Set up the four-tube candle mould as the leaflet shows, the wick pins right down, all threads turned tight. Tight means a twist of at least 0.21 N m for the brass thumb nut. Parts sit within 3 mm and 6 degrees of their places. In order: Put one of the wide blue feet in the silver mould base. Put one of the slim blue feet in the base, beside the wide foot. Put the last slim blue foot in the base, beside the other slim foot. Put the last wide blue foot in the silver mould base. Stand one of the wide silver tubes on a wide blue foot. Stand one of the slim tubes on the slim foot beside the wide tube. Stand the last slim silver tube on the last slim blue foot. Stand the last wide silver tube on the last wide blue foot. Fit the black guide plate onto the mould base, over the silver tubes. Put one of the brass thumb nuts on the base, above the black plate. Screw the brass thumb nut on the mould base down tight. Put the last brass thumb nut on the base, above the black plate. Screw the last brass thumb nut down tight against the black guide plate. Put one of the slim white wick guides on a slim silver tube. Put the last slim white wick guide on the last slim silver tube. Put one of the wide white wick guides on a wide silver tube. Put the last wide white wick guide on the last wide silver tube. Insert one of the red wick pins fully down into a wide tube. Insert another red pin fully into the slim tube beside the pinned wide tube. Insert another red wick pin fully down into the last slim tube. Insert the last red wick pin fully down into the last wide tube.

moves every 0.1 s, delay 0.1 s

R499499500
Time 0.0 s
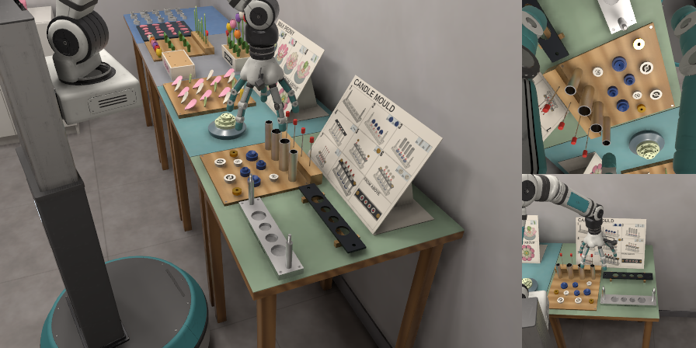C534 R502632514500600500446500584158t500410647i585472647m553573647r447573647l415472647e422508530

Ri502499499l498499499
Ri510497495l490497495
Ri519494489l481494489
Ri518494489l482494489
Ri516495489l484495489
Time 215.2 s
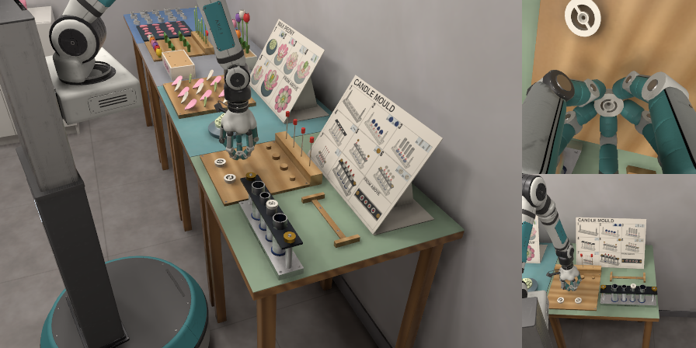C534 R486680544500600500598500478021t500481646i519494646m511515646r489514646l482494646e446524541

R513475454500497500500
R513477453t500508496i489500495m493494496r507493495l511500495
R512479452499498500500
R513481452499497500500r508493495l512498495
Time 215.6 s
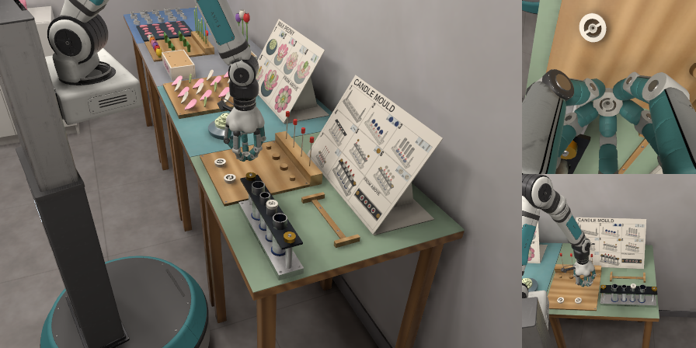C534 R491670524500600501598500482021t500480646i518495645m511514645r489514646l481496646e440519530

R513483451499497500500
R513485450499498500500
R513488450499498500500
R513491450500497500500m493495496l513498494
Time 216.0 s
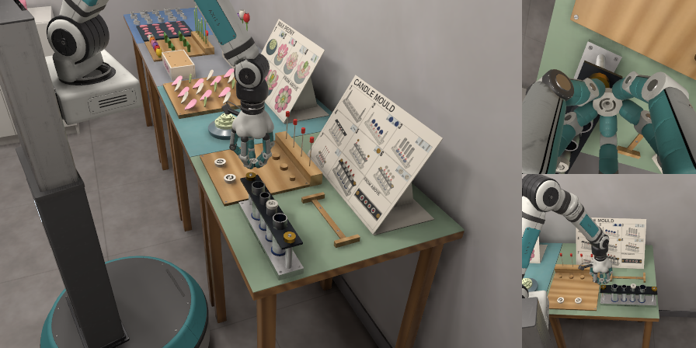C534 R497662503500600500599500486021t500480646i518494645m511514645r489514646l481495646e438519521

R512496453
R511503459499499500500
R508509470l513497494
R504513484
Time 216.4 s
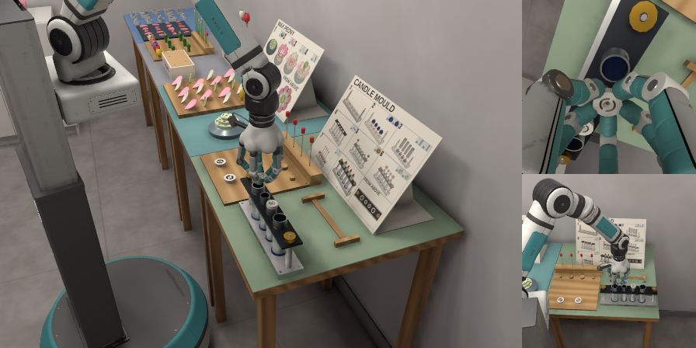C534 R502661482500600501599500489021t500480646i518494645m510514645r489514646l481495646e440523512

R501511494
hold
R499500500
Ri490500496m493496497l514497494
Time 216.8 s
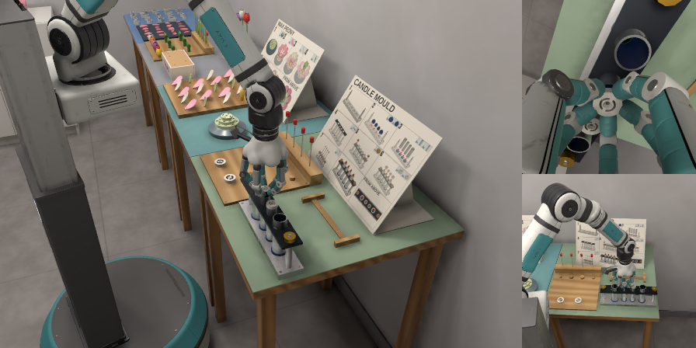C534 R504665478500600500599500489021t500480646i518494646m510514645r489514646l481495646e443527509

hold
R500500501500498500500
R500503501500494500500
R500505501500493500500
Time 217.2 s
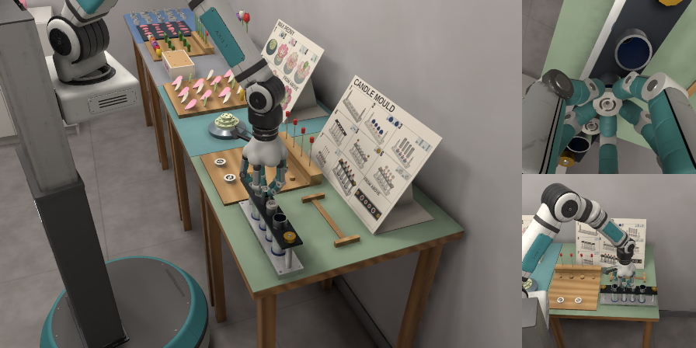C534 R504666478500600500599500490021t500480646i518494646m510514646r489514646l481494646e443527509

R499505501
R499504501
R498504501
R498503500i489499495m494497497l514496494
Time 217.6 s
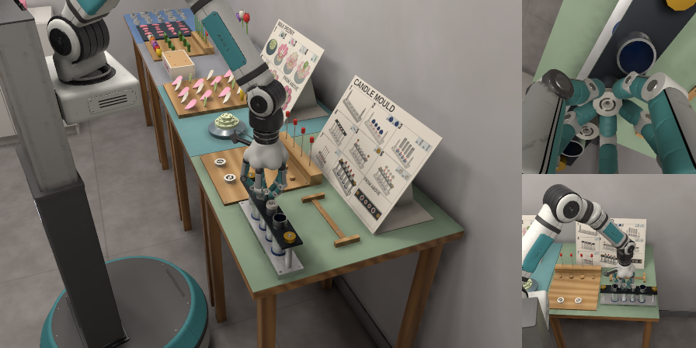C534 R504668478500600500600500496021t500480646i518494646m510514646r489514646l481494646e444529508

hold
hold
hold
Rt500505498i494499498m497498499r504497498l507499497
Rt500501500i499500500m500500501r501500500l501500500
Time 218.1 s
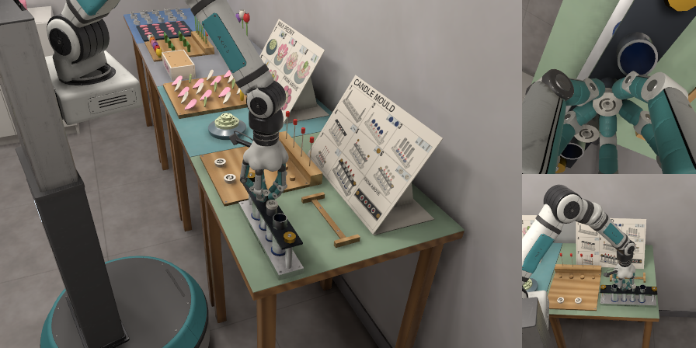C534 R504669478500600500600500496021t500480646i518494646m510514646r489514646l481494646e444529508

Rt500499500i501500500m500501500r500501500l499500500
Rm500501500r500501500
Rt500499499i501499499m500501499r500501499l499498499
R499500501t500499500i501499500m501501500l499498500
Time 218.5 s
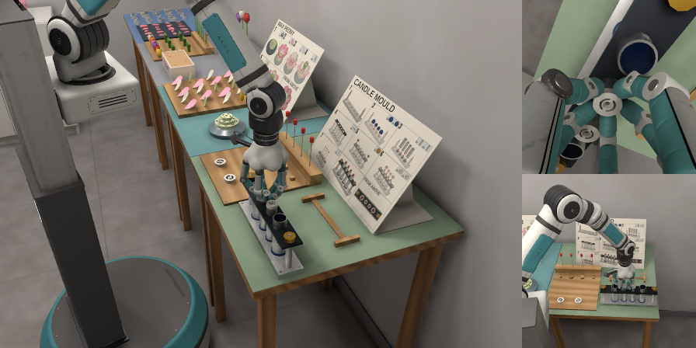C534 R504669478500600500600500496024t500479646i519494646m511515646r488515647l480495646e444529508

Rt500497500i502499500m501502500r499502500l498498500
Ri502499500m501502500
R499497500
R499494500i502499500m502502500r498502500
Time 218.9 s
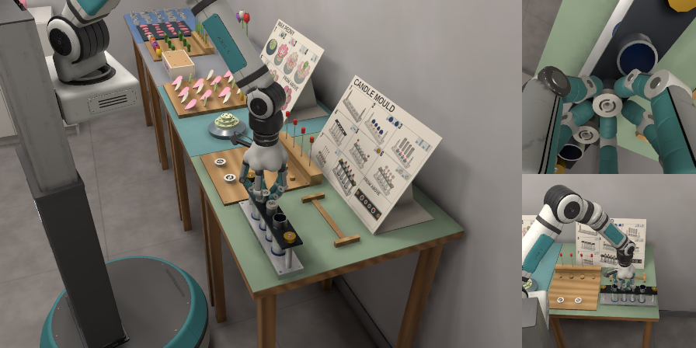C534 R504669478500600500600500496028t500476646i521493646m512517646r487517646l478493646e444529508

R499491500m502502500r499503500l499500500
R499490501
R499492501
hold
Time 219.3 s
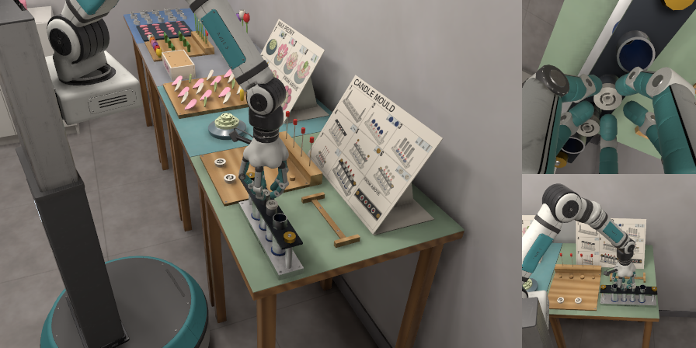C534 R504666478500600500600500496032t500475646i523493646m514519646r486519646l477493646e443528509

R499498500
hold
hold
R498492502t500496500i504499500m503504500r497504500l496498500
R496485506t500495500i505498500l495498500
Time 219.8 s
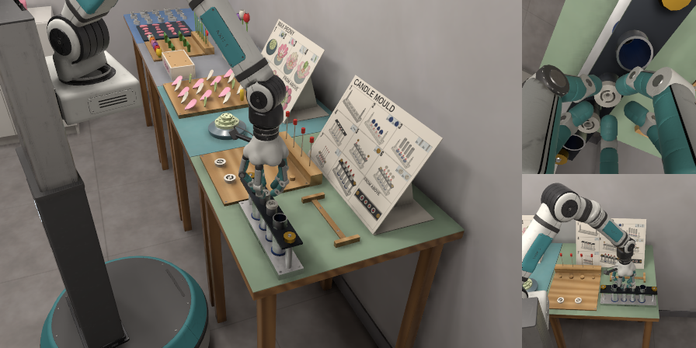C534 R504665478500600500600500496032t500475646i523492646m514519646r486520646l477493646e443527509

R491483516i505499501m503504501
R486486527500499500500i503499501
R481492536
R478500542500499500500
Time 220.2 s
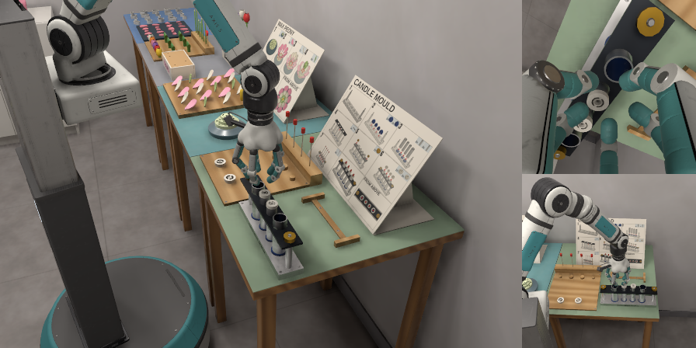C534 R500659486500600500600500497042t500471646i528491647m517523647r483523646l472491646e438521513

R477507545500498500500
R478511545
R478515543501499500500
R478519541501499500500
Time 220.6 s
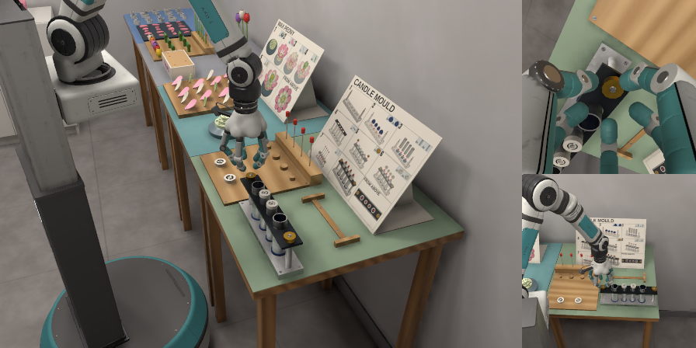C534 R491663506500600499600500499042t500471646i528491647m517524647r483524646l472491646e435517522

R479522540501499500500
R480526539500498500500
R482530536
R483533532501499500500
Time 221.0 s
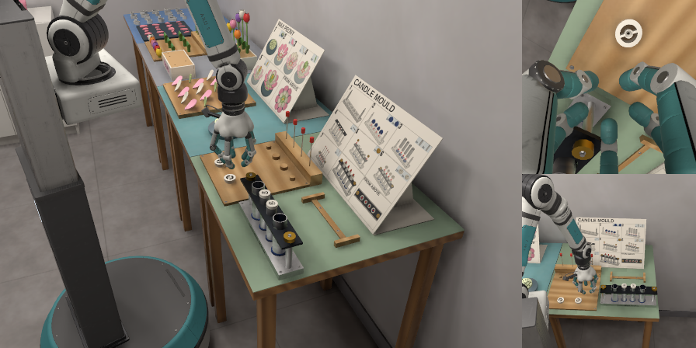C534 R482673523500600499600500501042t500471646i528491647m517524647r483524646l472491646e438518529

R487534524501499500500
R491532516
R495526508
R497518503
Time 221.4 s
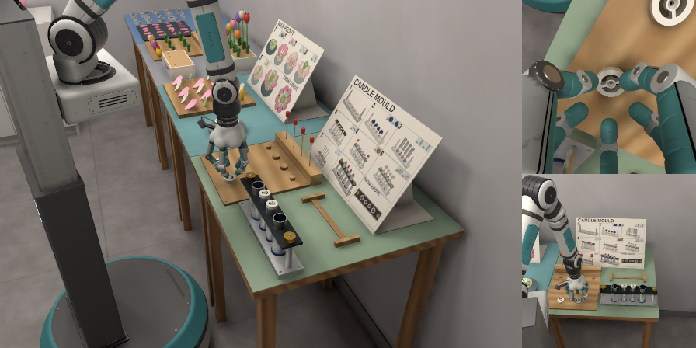C534 R477688533500600500600500502042t500471646i528491647m517524647r483524646l472491646e448526534

R498509501
hold
hold
hold
R500504499t500502501i496501500m498497500r502498501l503501501
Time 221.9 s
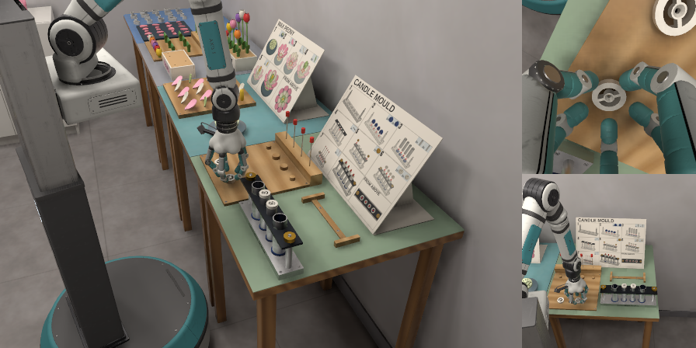C534 R477691533500600500600500502042t500471646i528491647m517524647r483524646l472491646e452530534

R500509499t500504501i495502500m497495500r502496501l504502501
R500509499t500504500i495502500m497495500r503496500l505502500
R500506500t500506500i495502500m496495500r504495500l506502500
R499503500t500506500i495502500m496495500r504495500l506502500
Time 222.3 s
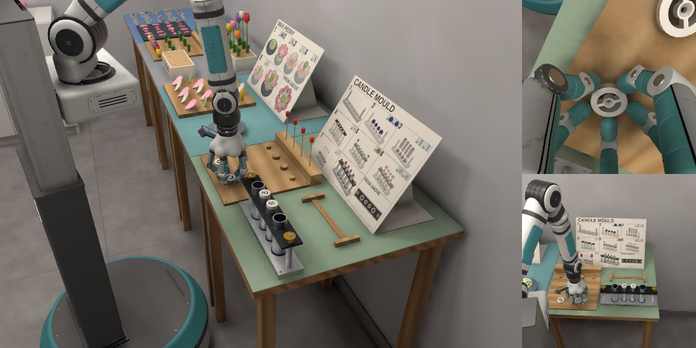C534 R477694533500600500600500502035t500474647i524492647m515520647r485521647l475492647e454533534

Rt500505500i499500500m499499500r503495500l501500500
Rt500502499i496501498m497496498r502497498l505501498
Rt500505497i491502495m494492495r505493495l510503495
Rt500508495i486503493m491488493r508490493l514504493
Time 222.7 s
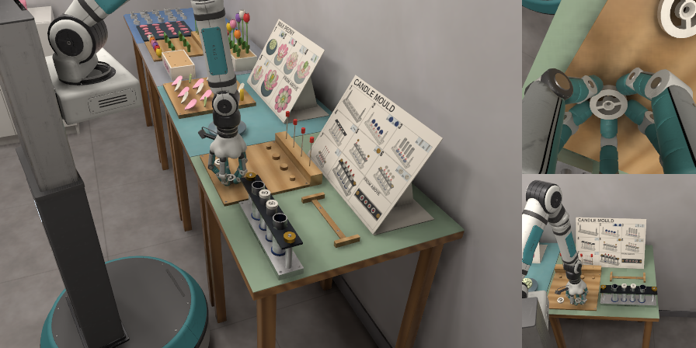C534 R477695533500600500600500502030t500477647i523493647m514518648r487518648l477493648e455533534

R499498499t500509495r508489493
R499492499i487503494m492489493r508490494l514504493
R500484498
R501473494500498500500r508491494
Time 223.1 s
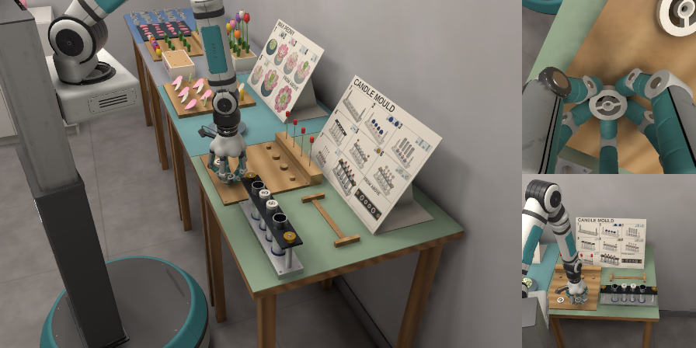C534 R477693533500600500600500502028t500477646i522493646m513517647r487517646l477493647e454532534

R504465489500495500500m492490494
R509461480500492500500
R512462471500490500500
R515465464500488500500i487502494m491491494l513501494
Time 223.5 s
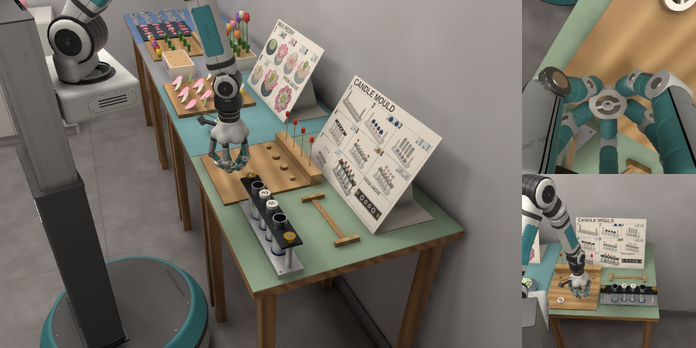C534 R480678526500600500599500511028t500477647i522494646m514516647r487517646l478495647e444522532

R517470461500488500500
R519474458500488500500i487500494m490493494r508493495l513499494
R520477457500488500500
R520481455499489500500
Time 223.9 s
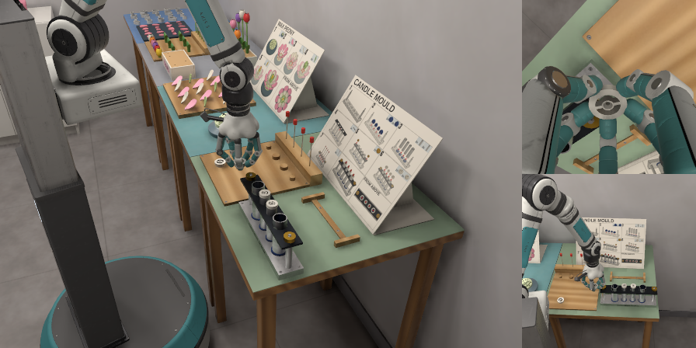C534 R488666509500600501596500529028t500476647i522495646m513516646r487516646l478494647e436517524

R520484455499489500500
R520487454499488500500i486499494m491493495r508495496l513499494
R520488453500488500500
R520491453500489500500i486498494l514498494
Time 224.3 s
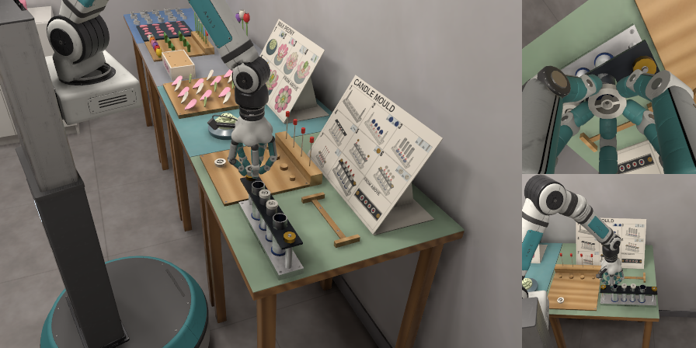C534 R497659489500600500589500545028t500475647i522495646m512516646r487516646l478494646e436519517

R521494453499489500500
R521499453499488500500
R520503454499489499500
R518508460499493499500t500511495i486497494m493493496
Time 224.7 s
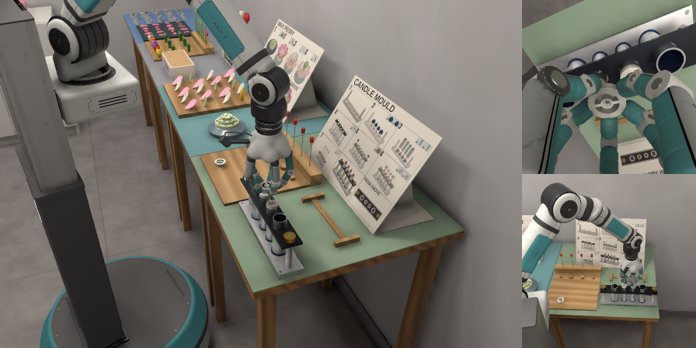C534 R506658468499600501580500560028t500475647i522495646m512516646r488517646l478493647e440526507

R514512467500496500500
R508515479
R504514491
R501507498499500499500i485497494r506495497
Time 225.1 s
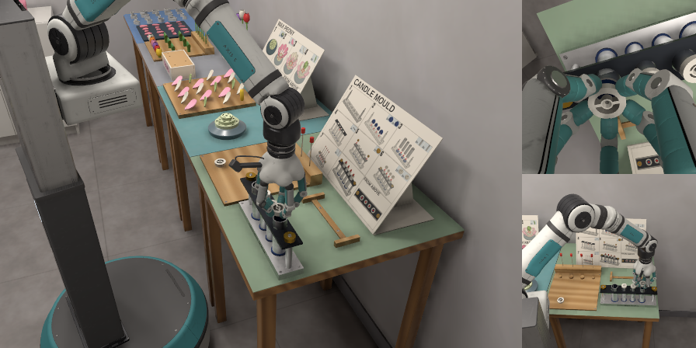C534 R512664456499600501577500564028t500475647i522494646m512516647r488517646l478493647e445536499

R499502500
hold
hold
R500501502500497500500t500512495i485500494
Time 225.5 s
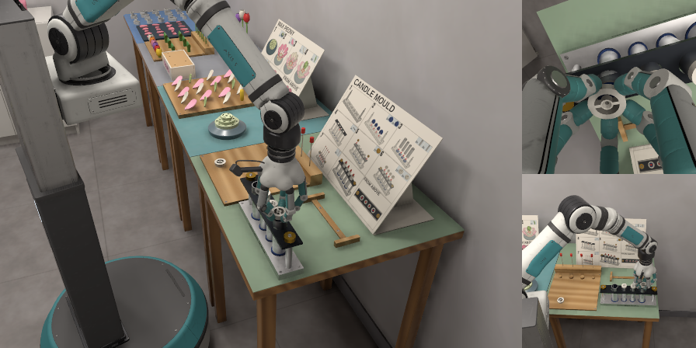C534 R512665455500600500577500564028t500475647i522492647m512516647r488517646l478493647e446537498

R501504503500494500500
R500505503500495500500
R499505502
R499504501t500512494i485501492m494493495r505494497l515498493
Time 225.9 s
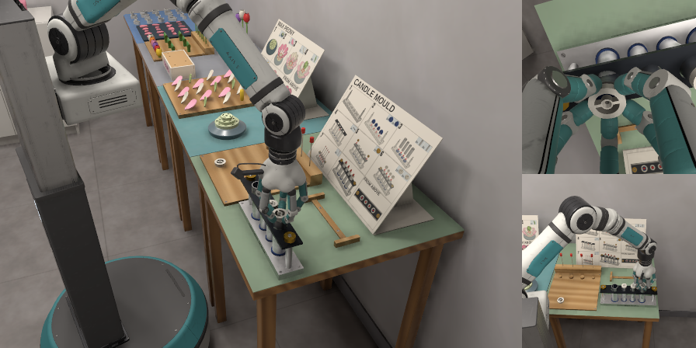C534 R512667456500600500572500569028t500475647i522492647m512516647r488517646l478493647e447538498

R499504500
hold
hold
Ri486498494m494495497l515499494
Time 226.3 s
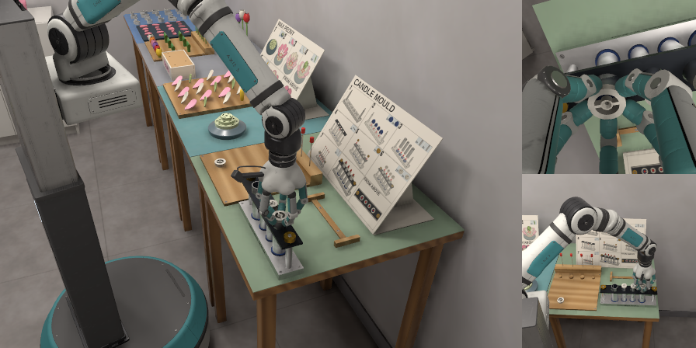C534 R512669456500600500572500569028t500476647i521494646m512516646r487517646l478493647e448539498

hold
hold
Rt500509496i490500495m495496497r504496497l511500495
Rt500503499i496500499m498498499r501499499l504500499
Rt500499500i500499500m500500499r500501500l500499500
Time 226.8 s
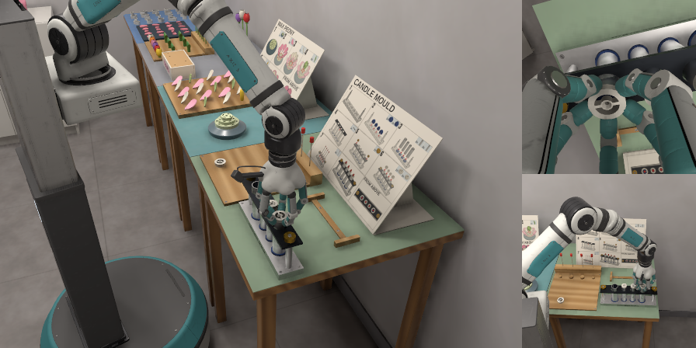C534 R512669456500600500572500569028t500476647i522494646m513516646r487517646l477493647e448539498

Ri500499500m500501500l499499500
Rt500499500i501499500m500501500r500501500
Rt500499500m501501500r499501500l499499500
Rt500497500i503498500m502503500r498503500l497498500
Rt500495500i505497500m504506500r496505500l495498500
Rt500496499l496498499
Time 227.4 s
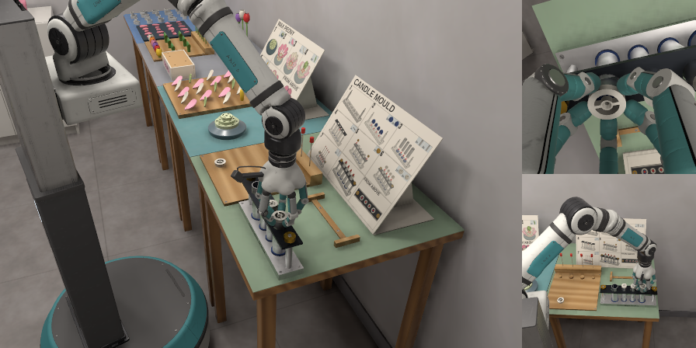C534 R512669456500600500573500569033t500473647i524493647m514518646r486519647l475492647e448539498

Rt500499500r498503500l498499500
R499498501t500501500
R499492501m500501500
R499485501
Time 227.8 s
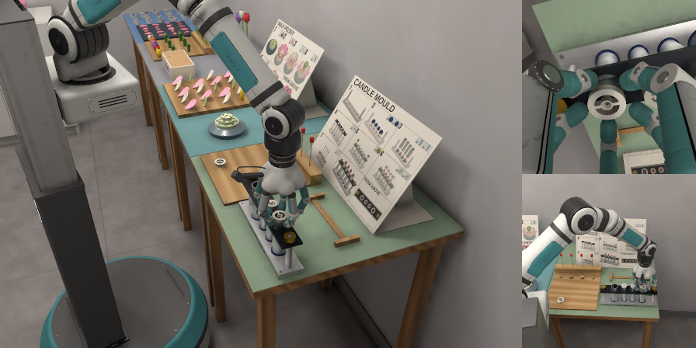C534 R512669456500600500573500569043t500470647i528491647m517523647r483523647l471491647e448539498

R496483507
R492485515
R487489527500499500500
R483492537500498500500
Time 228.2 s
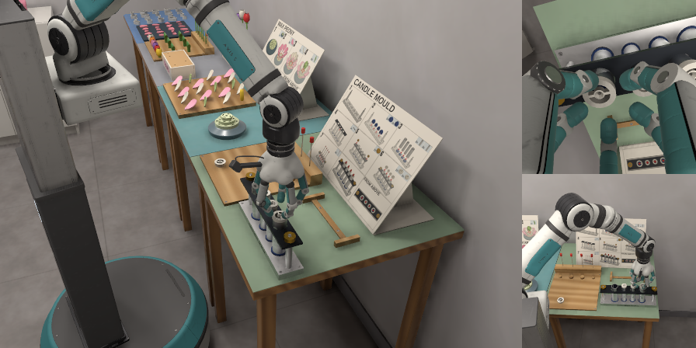C534 R511663459500600500573500569042t500470647i528491647m517523647r483523647l471491647e445534500

R480496544500497500500
R478499547500497500500
R477501548500497500500
R477502547500496500500
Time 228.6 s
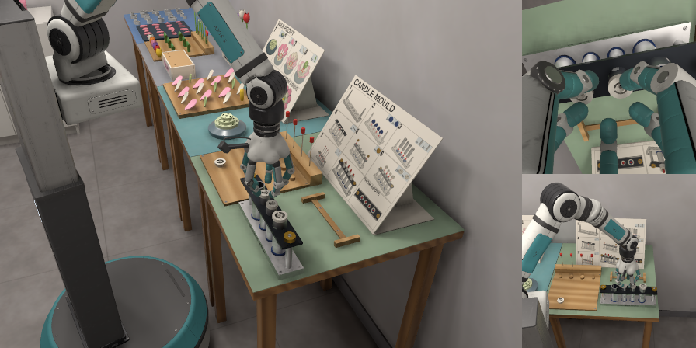C534 R503661477500600500570500572042t500471647i528491647m517523647r483523647l471491647e441525509

R477504547500496500500
R477506548501497500500
R478507548501497500500
R478508547500497500500
